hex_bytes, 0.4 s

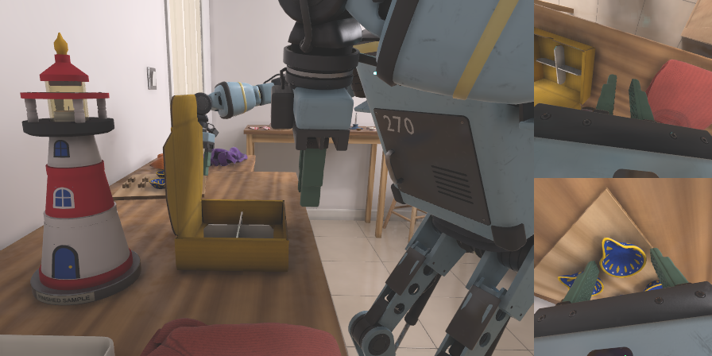R -231 253 1085, -8 97 -23, 95 0 -31, 76. L 49 109 384, -1 96 26, 0 26 -96, 20. Base. Camera 287, 0 25 97, 100 -1 0

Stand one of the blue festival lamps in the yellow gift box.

80080080080080080076A800800800800800800D1B800800800
